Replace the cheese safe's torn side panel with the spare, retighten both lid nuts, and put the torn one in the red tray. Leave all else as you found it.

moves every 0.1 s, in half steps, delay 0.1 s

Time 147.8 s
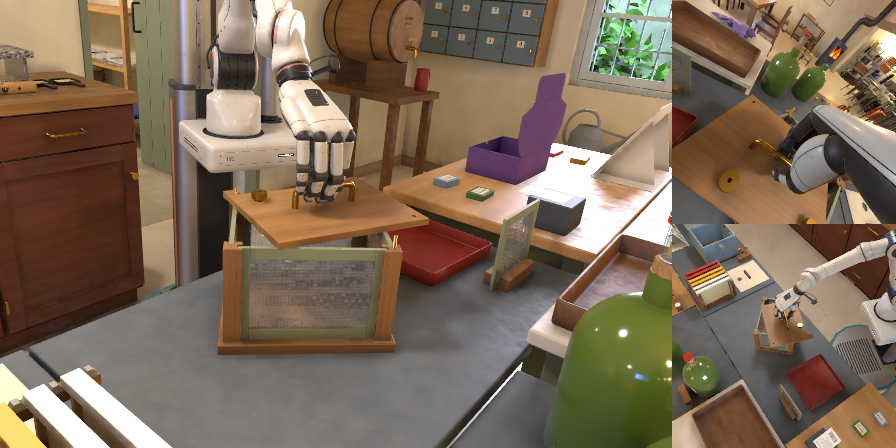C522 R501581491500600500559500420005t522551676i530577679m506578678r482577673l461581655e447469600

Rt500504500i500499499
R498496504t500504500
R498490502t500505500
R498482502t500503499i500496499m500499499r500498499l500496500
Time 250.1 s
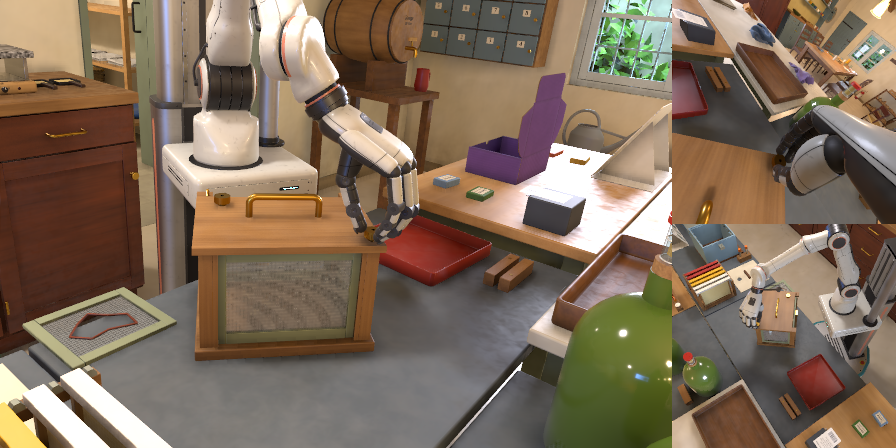C522 R520582454500600502597501477017t521550675i530591678m505586677r482584672l461586655e453467538

R498502506498556502500
R498502504498548502500
R496502504498542502500
R496502504498534502500
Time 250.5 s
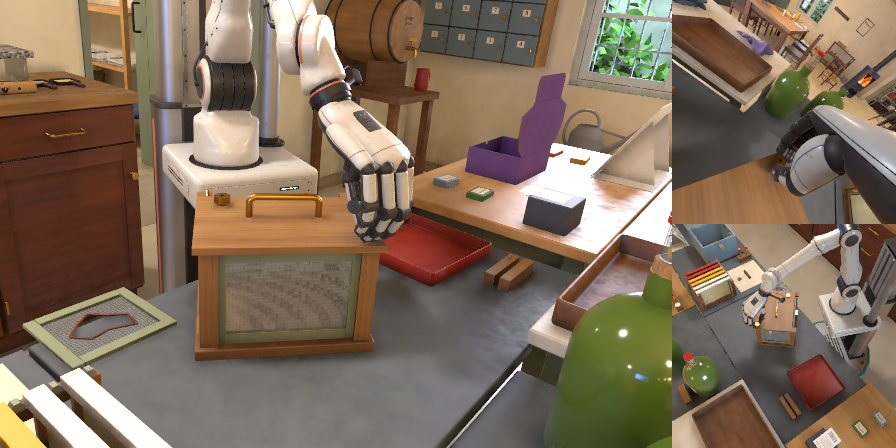C522 R521582455500600501578501437017t522551675i530592678m505586677r482584672l461586655e451463548

R496504504498530502500
R496502502500528502500t501513496
R496502502500526502500
R496504502500526502500
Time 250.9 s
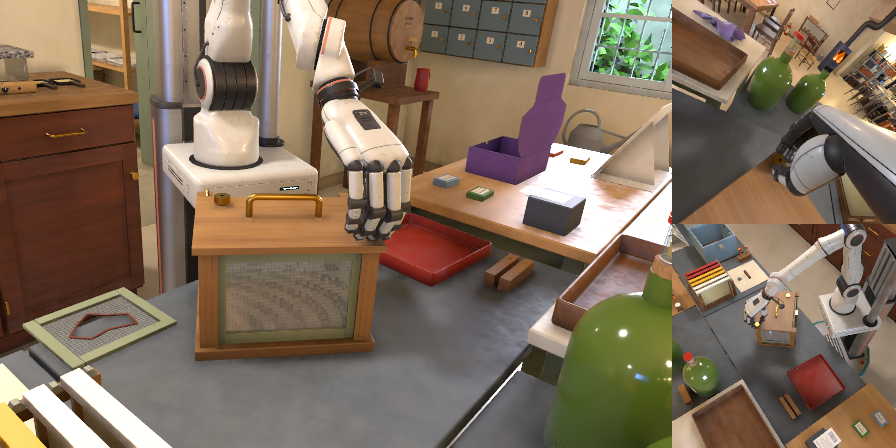C522 R521582455500600500561500420017t523551675i530592678m506586677r482584672l461586655e451463552

R496504502500524502500
R496504502500526502500
R494504502500530502500
R494504502500534502500
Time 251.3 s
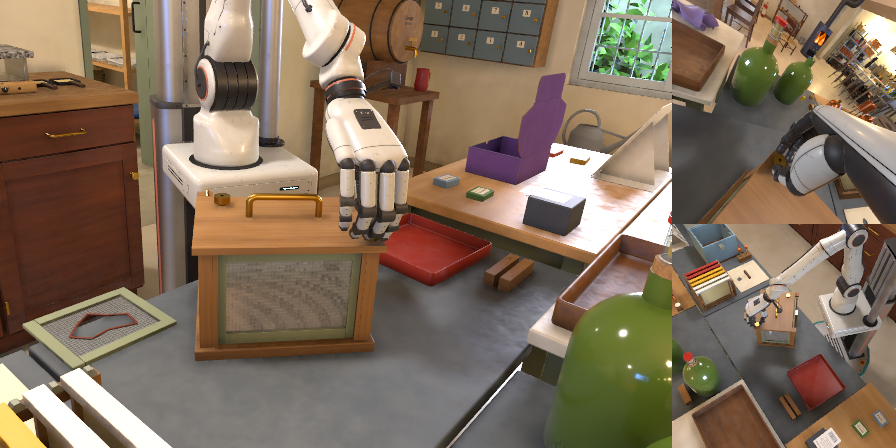C522 R521582455501600501544500410017t523551675i530592678m506586677r482584672l461586655e451463553

R494504502500540502500
R494504502500546504500t499513496m500498500
R494504500500560504500
R494506500500580504500
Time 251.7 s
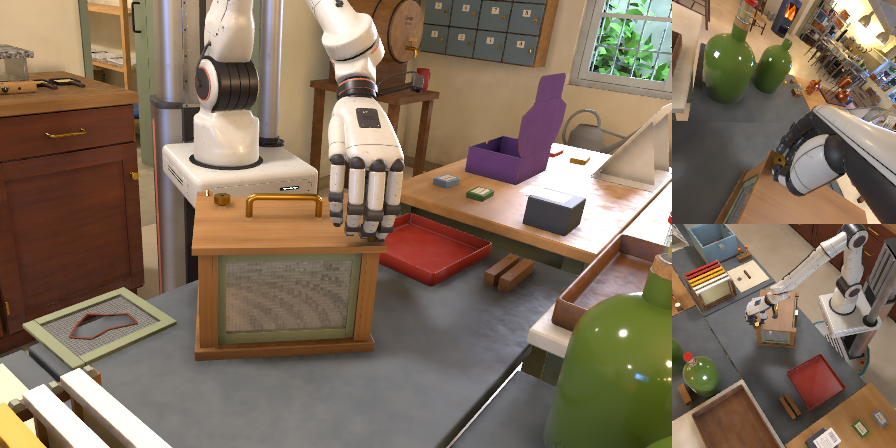C522 R521582455501600501517500401016t523551675i530592678m506585677r482584672l461586655e454463553

R494506502500592504500
R494506502500596504500
R492506500502598504500
R492506500502602504500
